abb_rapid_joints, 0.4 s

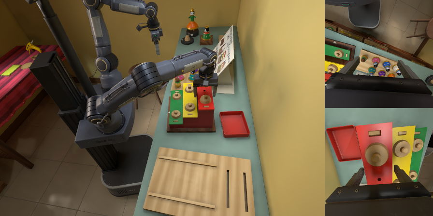R joints 2 50 29 66 -41 79 -48, 584 -128 982, 0 0 -100, -98 19 0, 86. L joints -21 4 -15 104 -19 75 11, 381 249 1081, 0 0 -100, 0 100 0, 110. Torso joints 515. Base. Camera 361 -833 1670, -1 69 -72, 99 -11 -12
T_ROB_R: MoveAbsJ [2.3,49.9,28.8,66.2,-41.5,78.6,-48.1], vmax, fine, tool0;
T_ROB_R: g_MoveTo 86.2;
T_ROB_L: MoveAbsJ [-20.9,4.2,-15.2,103.8,-19.3,75.1,11.2], vmax, fine, tool0;
T_ROB_L: g_MoveTo 110.0;
Set_torso [514.9];
Set_base [0.0,0.0,0.0];

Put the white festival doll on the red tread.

T_ROB_R: MoveAbsJ [1.6,48.0,29.2,64.3,-40.4,82.0,-49.2], vmax, fine, tool0;
T_ROB_L: MoveAbsJ [-17.2,5.9,-17.1,103.2,-19.2,69.8,1.0], vmax, fine, tool0;
T_ROB_L: g_MoveTo 70.0;
